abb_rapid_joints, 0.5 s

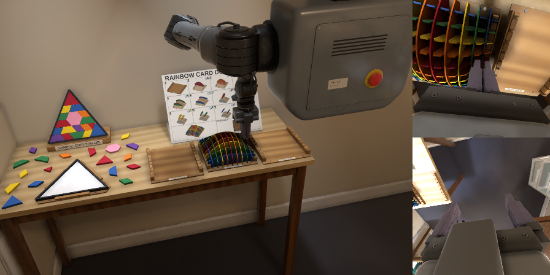R joints -26 135 18 101 -65 35 127, 465 -437 411, 0 0 -100, 0 -100 0, 94. L joints 88 18 -124 102 -56 -9 -10, 399 95 75, 0 0 -100, -1 -100 0, 7. Torso joints 658. Base. Camera -777 505 840, 83 -18 -53, -23 -97 -4
T_ROB_R: MoveAbsJ [-26.3,134.9,18.1,100.9,-65.4,35.4,126.7], vmax, fine, tool0;
T_ROB_R: g_MoveTo 94.0;
T_ROB_L: MoveAbsJ [87.6,18.3,-124.4,101.5,-55.5,-8.7,-9.6], vmax, fine, tool0;
T_ROB_L: g_MoveTo 7.1;
Set_torso [657.7];
Set_base [0.0,0.0,0.0];

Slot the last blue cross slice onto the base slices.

T_ROB_L: MoveAbsJ [86.1,20.4,-119.9,102.6,-59.7,-10.0,10.7], vmax, fine, tool0;
T_ROB_L: g_MoveTo 10.1;
Set_base [-0.1,0.2,0.0];
